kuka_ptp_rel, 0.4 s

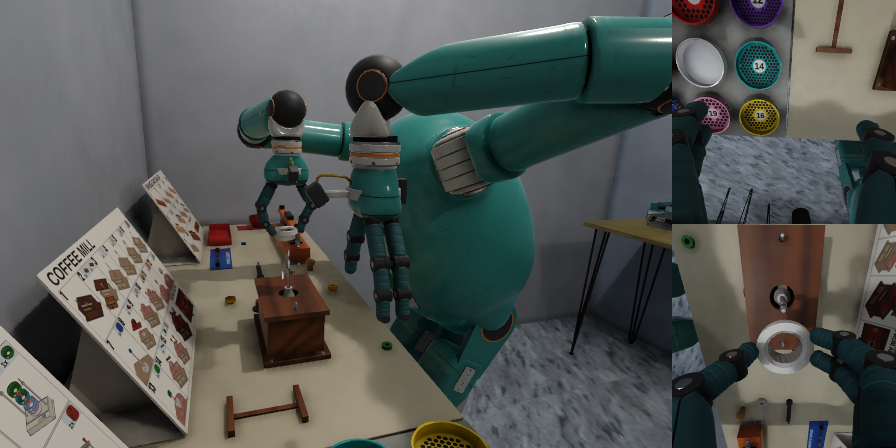R joints 113 31 -65 109 97 -98 99, 361 50 241, 2 0 -100, 100 6 2, 45, tips 0 -31 146, 12 30 147, -12 31 147. L joints 92 124 -66 132 -68 83 -58, 312 404 251, 0 1 -100, 0 -100 -1, 126, tips 0 75 145, 12 -74 147, -12 -74 147. Torso joints 428. Base. Camera 486 840 442, -28 -93 -24, -96 28 2

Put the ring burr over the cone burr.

R: PTP_REL {A1 0.04, A2 -1.61, A3 -0.50, A4 -1.50, A5 -0.68, A6 0.38, A7 -0.45}
R: GRIP(29.7)
L: PTP_REL {A1 -0.02, A2 -0.04, A3 -0.04, A4 -0.07, A5 -0.02, A6 -0.02, A7 -0.05}
